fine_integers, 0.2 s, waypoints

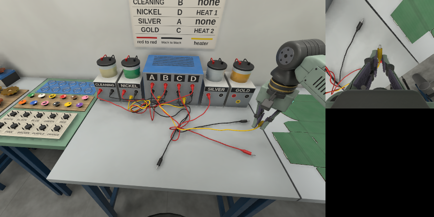R 625 -318 909, 0 -5 -100, -72 -70 4, 11. Base. Camera 240 5 1301, 75 5 -66, 6 -100 0
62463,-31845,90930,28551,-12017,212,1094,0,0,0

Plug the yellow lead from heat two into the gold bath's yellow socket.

64596,-32313,90730,30363,-6493,155,8,-5,2,-1
